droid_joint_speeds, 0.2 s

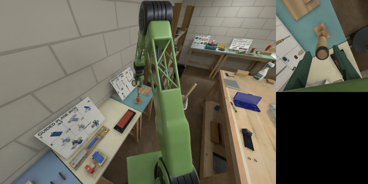R joints -3 38 108 0 34 -123, 820 43 254, 1 0 -100, -81 -58 -1, 53. Torso joints 806. Base. Head -9 42. Camera 23 181 884, 74 -12 -67, -16 -99 0

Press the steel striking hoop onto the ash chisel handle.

[0.00, -0.06, -0.03, 0.00, 0.10, 0.00, 0.10, 0.000, 0.000, 0.000, 0.00, 0.00, 0.00]
